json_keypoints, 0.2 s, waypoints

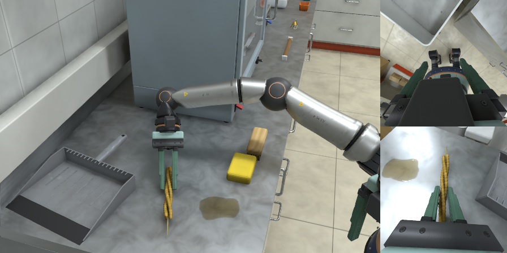R 501 -486 20, 30 63 -71, 90 -43 0, 19. L 348 -6 196, 0 0 -100, 0 -100 0, 80. Camera 814 246 736, -38 -74 -56, -89 46 0
{"right": {"points": [465.0, -561.3, 105.6, 483.5, -476.9, 20.0, 519.1, -494.1, 19.9]}, "left": {"points": [347.5, -5.9, 315.8, 347.8, -55.9, 195.8, 347.8, 44.1, 195.8]}}

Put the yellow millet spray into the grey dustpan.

{"right": {"points": [469.9, -559.0, 138.7, 492.6, -478.8, 50.4, 524.7, -496.8, 50.0]}, "left": {"points": [347.2, -5.6, 315.9, 347.6, -55.6, 195.9, 347.6, 44.4, 195.9]}}
